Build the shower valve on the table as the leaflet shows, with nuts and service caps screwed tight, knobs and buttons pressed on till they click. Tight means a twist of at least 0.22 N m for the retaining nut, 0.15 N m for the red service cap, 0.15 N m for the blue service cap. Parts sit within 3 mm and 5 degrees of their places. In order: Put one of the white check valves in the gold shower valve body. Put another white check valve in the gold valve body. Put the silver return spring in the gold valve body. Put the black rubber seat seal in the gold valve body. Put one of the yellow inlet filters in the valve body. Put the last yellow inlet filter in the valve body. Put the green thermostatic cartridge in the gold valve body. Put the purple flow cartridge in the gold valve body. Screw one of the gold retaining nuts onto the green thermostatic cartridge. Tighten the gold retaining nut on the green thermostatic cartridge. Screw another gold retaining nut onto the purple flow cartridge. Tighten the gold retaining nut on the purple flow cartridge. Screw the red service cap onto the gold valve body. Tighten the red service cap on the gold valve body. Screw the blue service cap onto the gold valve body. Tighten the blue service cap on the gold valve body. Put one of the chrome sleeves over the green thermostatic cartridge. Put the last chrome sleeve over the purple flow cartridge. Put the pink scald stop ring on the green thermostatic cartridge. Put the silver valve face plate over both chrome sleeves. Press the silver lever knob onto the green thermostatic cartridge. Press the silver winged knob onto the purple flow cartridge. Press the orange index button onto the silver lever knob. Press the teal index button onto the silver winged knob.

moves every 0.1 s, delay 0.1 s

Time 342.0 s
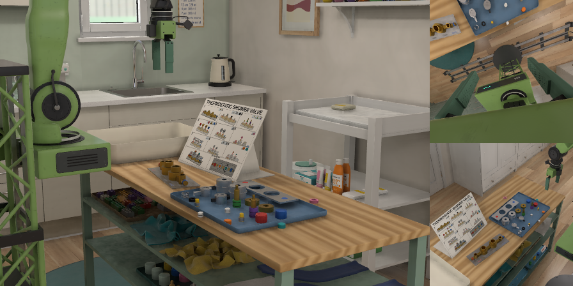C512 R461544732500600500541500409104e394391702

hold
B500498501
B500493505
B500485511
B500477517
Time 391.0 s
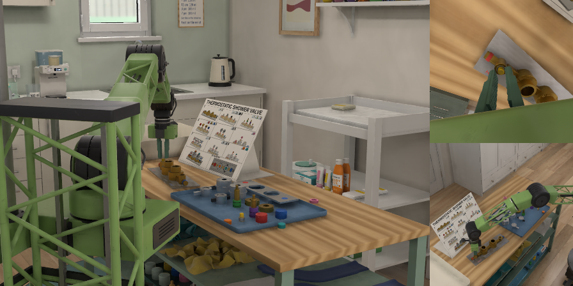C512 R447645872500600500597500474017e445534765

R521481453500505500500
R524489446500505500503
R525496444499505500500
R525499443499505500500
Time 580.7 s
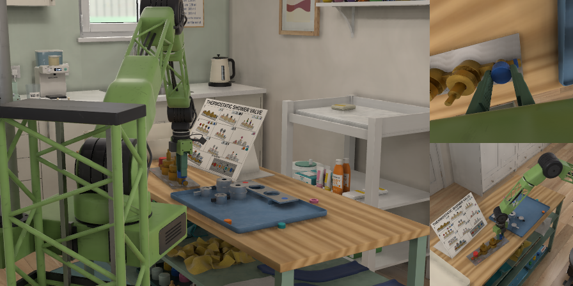C512 R469651819500600500526500403034e460501743

R501500500500541500500
R500500500500542500500
R500500499500542500500
R500500499500542500500
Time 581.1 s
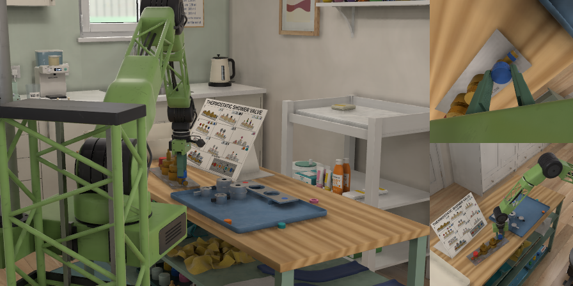C512 R469651819500600500467500406036e460501743

R500500500500539500500
R500500500500525500500
R500500500500511500500
hold
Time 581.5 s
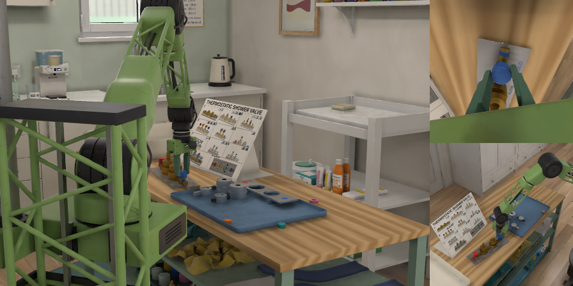C512 R469651819500600500430500428035e460501743

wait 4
R500501499
hold
hold
R500501500500501500510
R500501500500501500506
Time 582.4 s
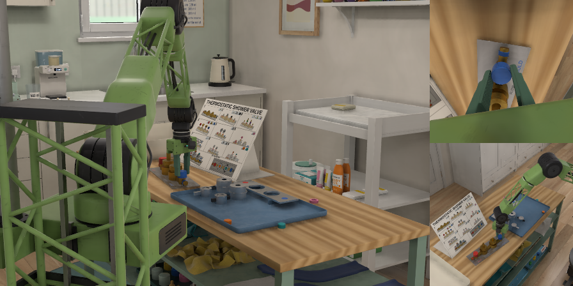C512 R469651819500600500430500429035e460501743

hold
hold
hold
hold
R500487499
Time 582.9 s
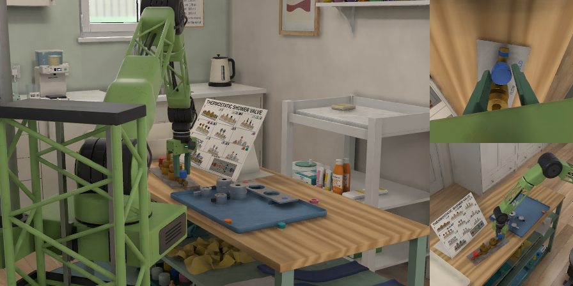C512 R469651819500600500429500429041e460502743

R503473497500501500500
R518466488500504500500
R535470477500507500513
R547480469500508500500
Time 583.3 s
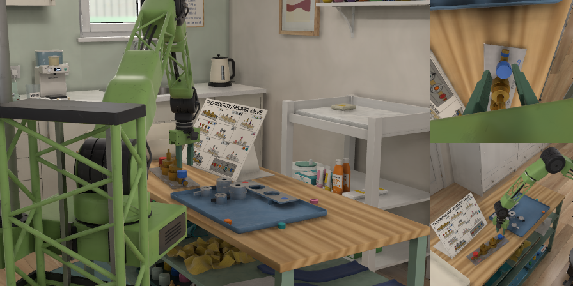C512 R476639814500600500425500434045e465491736

R550489466500508500523
R551497466500509500500
R549501466499509500500
R542505471499507500500
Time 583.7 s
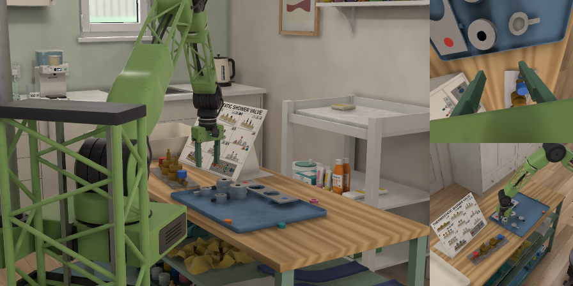C512 R498636800500600500417500444068e479484728

R533511478500505500500
R519515487500503500500
R508516494
R502510499
